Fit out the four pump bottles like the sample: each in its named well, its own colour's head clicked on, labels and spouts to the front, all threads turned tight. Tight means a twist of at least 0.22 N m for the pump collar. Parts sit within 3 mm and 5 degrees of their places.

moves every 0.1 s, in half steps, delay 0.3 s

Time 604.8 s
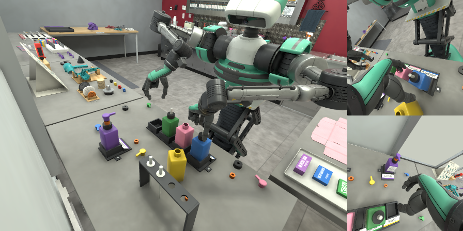C532 R483582419502600501403502477044t514517625i524575625m507576625r490540565l479539558e483517502 L532594378501600501517501401081t515501624i524404626m506405625r490460564l478461556e613536357

R396496517497424500500e503532544 L484500485501426501500e540484499
R399504517497430500500e499526518 L483500486501428501500e533480500
R416512514496444502500e497520500 L483498486499426501500e524470504
R444520507496462502500 L483498484497422500500
R468524505499476501500 L484498485500420500500
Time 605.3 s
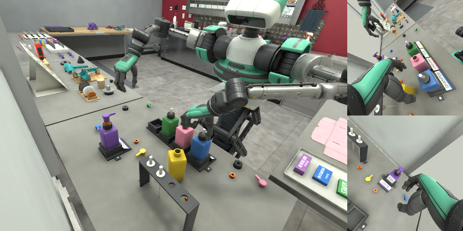C532 R453578425501600502445502416043t515518624i524575625m507576625r490540566l479539559e483526528 L528593374501600501579500439083t515502624i524404626m506404625r490460566l479461559e626533355

R486516503499488501500 L483502486500418500500
R496504502499496501500 L481502485500418500500
L480502484499412501500
L478502482499406501500l500500501
L477504481497402500500
